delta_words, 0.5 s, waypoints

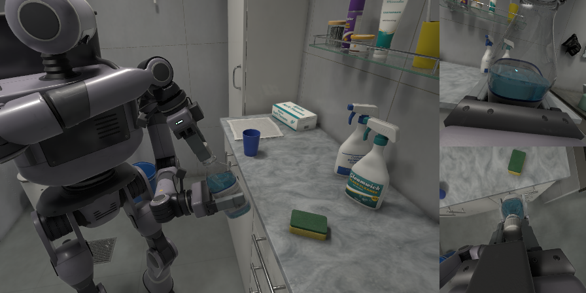R -50 301 522, 42 91 2, 11 -3 -99, 36. L 34 425 526, 97 -21 11, 10 -4 -99, 73. Camera 1398, -1 49 87, 100 3 0

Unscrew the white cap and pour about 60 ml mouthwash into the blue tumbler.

R left 19 up 40 tipaway 0 close 10 L up 1 close 2
